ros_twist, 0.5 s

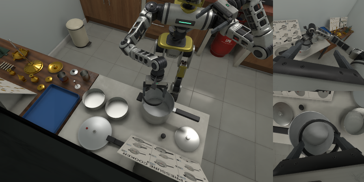R 558 -103 195, 27 4 -96, 16 -99 0, 102. L 286 72 498, 54 -72 -43, -79 -61 3, 110. Base. Camera 989 -122 941, -50 -10 -86, -22 98 2

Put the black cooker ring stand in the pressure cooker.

right_twist: {linear: {x: 0.006, y: 0.017, z: -0.012}, angular: {x: 0.00, y: -0.01, z: 0.00}}
right_gripper: {position: 0.105}
left_twist: {linear: {x: 0.000, y: 0.000, z: 0.000}, angular: {x: 0.00, y: 0.00, z: 0.00}}
left_gripper: {position: 0.110}
cmd_vel: {linear: {x: 0.000, y: 0.000}, angular: {z: 0.000}}
